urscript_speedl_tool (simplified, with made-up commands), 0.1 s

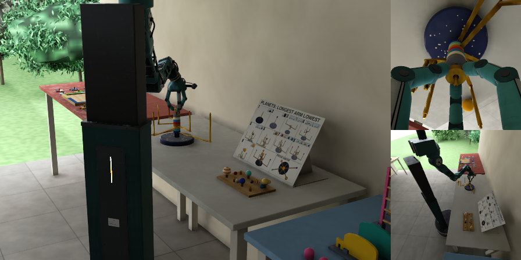R -91 596 2444, -1 100 0, -71 0 -71, 22, tips 0 -19 150, 17 10 150, -17 10 151. Base. Camera 769, 0 28 96, 100 0 0

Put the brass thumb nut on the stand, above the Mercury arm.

speedl(in_tool([0.002, 0.009, 0.042, 0.00, 0.00, 0.00]), a=5)
rq_move(242)
set_thumb([0.000, 0.000, 0.000])
set_index([0.010, 0.000, 0.010])
set_middle([0.000, 0.010, 0.000])
set_base([0.000, 0.000, 0.00])
